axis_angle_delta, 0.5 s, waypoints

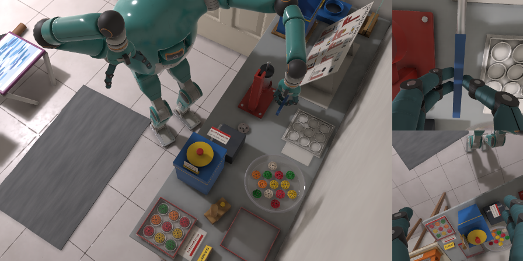R 337 -283 448, 0 0 -100, 0 100 0, 126, tips 0 -75 146, 12 74 147, -12 74 147. L 599 248 105, -1 -1 -100, 91 40 -1, 6, tips 0 13 145, 12 -11 146, -12 -10 147. Base. Camera 1050 -473 1440, -37 23 -90, 57 82 -2

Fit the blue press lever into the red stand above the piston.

right position: 0.0 0.0 0.0
left position: -3.5 -1.0 18.0; rotation: 0.45 0.88 -0.13 0.1; gripper: 0.0; thumb: 0.0 -2.0 -1.0; index: 0.0 1.5 -0.7; middle: 0.0 1.7 -0.8
